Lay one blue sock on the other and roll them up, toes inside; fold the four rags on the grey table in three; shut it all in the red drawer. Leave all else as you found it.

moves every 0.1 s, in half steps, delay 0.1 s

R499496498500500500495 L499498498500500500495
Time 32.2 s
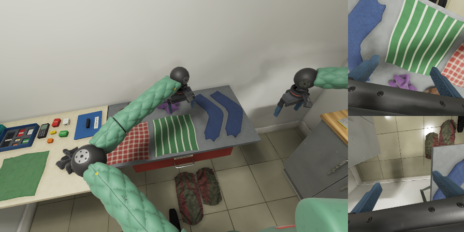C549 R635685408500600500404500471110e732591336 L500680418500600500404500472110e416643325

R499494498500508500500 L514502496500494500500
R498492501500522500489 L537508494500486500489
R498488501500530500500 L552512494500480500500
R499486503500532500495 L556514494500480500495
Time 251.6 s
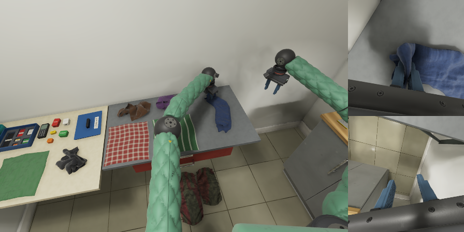C549 R633689454500600500440500580047e702667354 L551722481514599510557500418009e484653363

L498502497502500499495
L499502496502500499495
hold
hold
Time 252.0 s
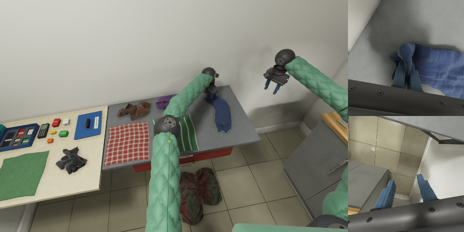C549 R633689454500600500440500580047e702667354 L551722481515598510557500418007e483653363

hold
L498504497
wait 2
R490496492499502506500 L499480488499502503500
R481496489499506510503 L503458479498506504500
R478494486498506511500 L502444474498506504500
R478492486498504511500 L502440474498506504500
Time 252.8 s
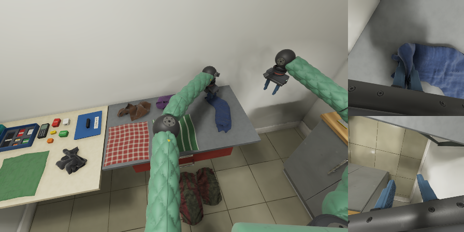C549 R631689453496600500442498581047e702668353 L551718480513599509555500416006e482650363

R478494486498504511500 L502442474496506505500
R478496488498506511500 L503442476496508505500
R474496486497508514500 L504442471498508504500
R470494484498508516504e500502500 L503438464499508503500
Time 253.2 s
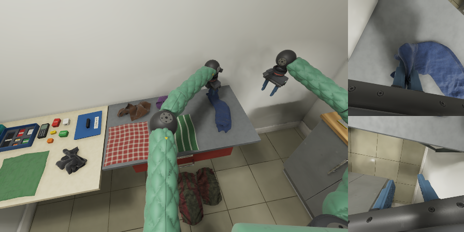C549 R627688451488599498446495584050e703669353 L552706475510599506551500414006e481642362

R469492482499508517500 L501434458499510503500
R469492482499508517500 L501434458498510504500
R469496482497508517500 L504436459498508504500
R470496484497508517504 L503438462497508502500
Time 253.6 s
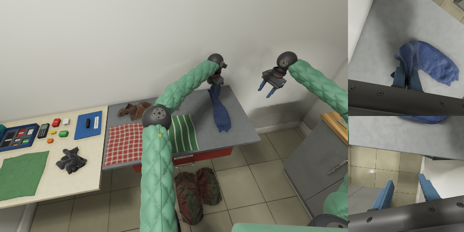C549 R620688447475597498452489587054e705669350 L553693467508600505545501411006e475632359

R470494484497508517500 L502438463497510502500
R469492482498508518500 L502436460498510504500
R469492482498506518500 L502434460499510503500
R469494482497508517505 L502436460499510503500e512474492
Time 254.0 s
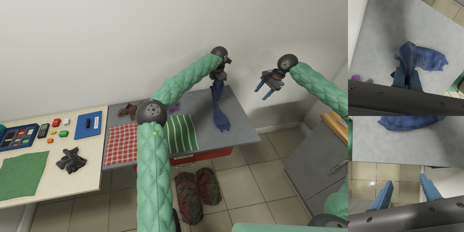C549 R613687444463593498459486590058e707670348 L554679459506600503539500408006e472623357

R467494483498508518500 L502440460498510504500e513474491
R466492482499508520503 L503442457497512502500
R465492480496510519500 L502440456498512501500
R463494481496510519503 L499440455499514503500
